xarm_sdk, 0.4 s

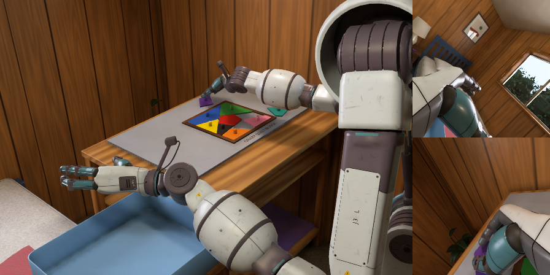R 858 -509 55, 78 17 -60, 19 -98 -4, 12, tips 21 35 153, 23 81 155, 9 54 92. L 632 386 239, 95 -26 -18, -29 -94 -16, 119, tips 21 14 152, 30 -130 154, 6 -130 154. Base. Camera -173 1083 865, 48 -73 -48, -85 -53 -4
right.set_servo_cartesian([858.5, -508.8, 55.2, -175.9, -52.7, 7.5])
right.set_gripper_position(86)
right.move_thumb(21.5, 35.0, 153.2)
right.move_index(23.1, 80.7, 155.0)
right.move_middle(8.8, 54.2, 92.4)
left.set_servo_cartesian([631.7, 385.6, 239.0, -138.3, -76.1, -58.0])
left.set_gripper_position(850)
left.move_thumb(21.4, 13.5, 151.9)
left.move_index(29.9, -129.6, 153.6)
left.move_middle(5.8, -130.1, 154.5)
base.move(0.0, 0.0, 0.0)

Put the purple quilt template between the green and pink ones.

right.set_servo_cartesian([857.8, -508.0, 34.6, -175.9, -52.7, 7.5])
right.set_gripper_position(10)
right.move_thumb(21.6, 41.3, 153.2)
right.move_index(24.1, 72.4, 155.0)
right.move_middle(8.7, 54.5, 91.9)
left.set_servo_cartesian([631.9, 385.4, 238.8, -138.2, -76.1, -58.1])
base.move(-0.1, 0.0, 0.0)
